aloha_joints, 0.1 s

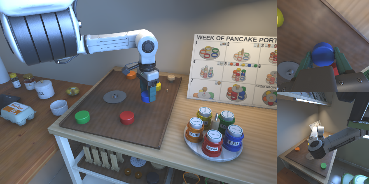R joints -48 69 97 111 -67 -91 -21, 706 -76 77, 0 0 -100, -68 -74 0, 56. Torso joints 506. Base. Camera 51 -287 531, 79 31 -54, 33 -94 -5
[-0.846, 1.198, 1.692, 1.939, -1.178, -1.595, -0.367, 0.60, 0.506, 0.000, 0.000, 0.000]

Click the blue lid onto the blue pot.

[-0.744, 1.225, 1.623, 1.988, -1.233, -1.664, -0.493, 0.56, 0.507, 0.000, 0.000, 0.000]
